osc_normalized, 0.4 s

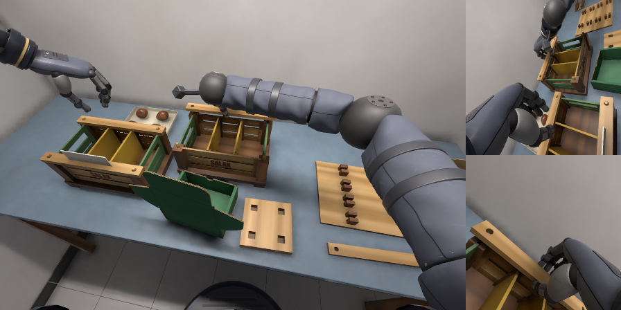R 669 17 166, 19 -14 -97, 97 -10 21, 25, tips 15 25 124, 21 66 126, 4 65 125, -12 60 121, -28 61 109. L 540 341 285, 0 0 -100, -54 84 0, 24, tips 15 -27 124, 21 -67 126, 4 -66 125, -12 -67 122, -27 -69 109. Base. Head 0 52. Camera 126 0 606, 62 0 -78, 0 -100 0

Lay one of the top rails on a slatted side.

[-0.003, 0.000, -0.073, 0.000, 0.000, 0.000, 0.79, 0.000, 0.000, 0.000, 0.000, 0.000, 0.000, 0.000, 0.000, 0.000, 0.000, 0.000, 0.000, 0.000, 0.000, 0.000, 0.000, 0.000, 0.000, 0.000, 0.000, 0.000, 0.50, 0.000, 0.000, 0.000, 0.000, 0.000, 0.000, 0.000, 0.000, 0.000, 0.000, 0.000, 0.000, 0.000, 0.000, 0.000, 0.000, 0.000, 0.000, 0.000, 0.000]
